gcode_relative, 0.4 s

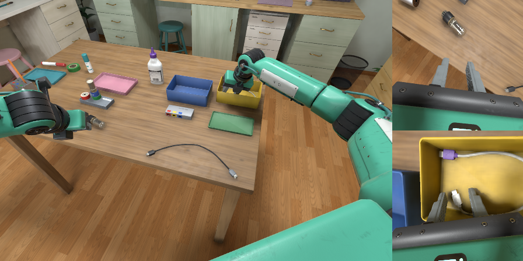R 762 -394 27, 37 12 -92, -31 -92 -24, 40. L 643 169 127, 56 -11 -82, -19 -98 0, 32. Camera 131 -26 577, 64 -22 -74, -32 -95 0

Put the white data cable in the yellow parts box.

T1 G91 G1 X-0.2 Y-0.5 Z40.9
